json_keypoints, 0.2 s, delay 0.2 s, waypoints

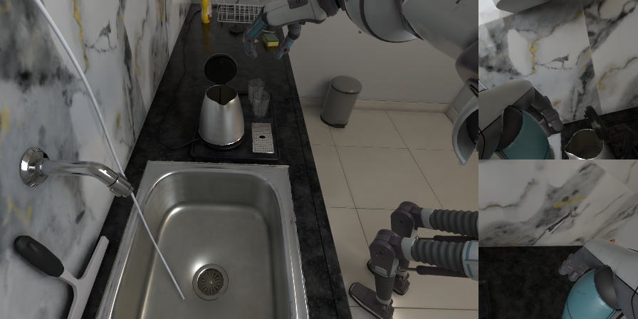R 858 117 1278, 0 0 -100, 100 0 0, 119, tips 21 -14 152, 30 130 154, 6 130 155. L 644 391 1193, 34 1 -94, -54 -82 -20, 52, tips 21 -22 153, 30 -94 155, 6 -95 154. Camera 200 942 1513, 47 -50 -72, -70 -72 4
{"right": {"points": [857.9, 117.3, 1398.4, 788.4, 117.3, 1278.4, 927.4, 117.4, 1278.4], "thumb": [21.3, -13.6, 151.9], "index": [30.0, 129.6, 153.6], "middle": [5.7, 130.2, 154.5]}, "left": {"points": [602.7, 389.8, 1305.7, 624.8, 361.2, 1185.7, 663.3, 420.3, 1200.3], "thumb": [21.1, -22.1, 153.1], "index": [29.7, -94.4, 154.7], "middle": [5.7, -94.5, 154.3]}}

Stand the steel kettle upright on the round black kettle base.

{"right": {"points": [858.3, 118.2, 1398.1, 788.8, 118.2, 1278.1, 927.8, 118.2, 1278.1]}, "left": {"points": [602.2, 389.8, 1307.7, 619.2, 354.9, 1186.0, 666.2, 426.7, 1203.5], "thumb": [21.1, -13.4, 153.1], "index": [29.7, -102.0, 154.7], "middle": [5.7, -102.0, 154.5]}}
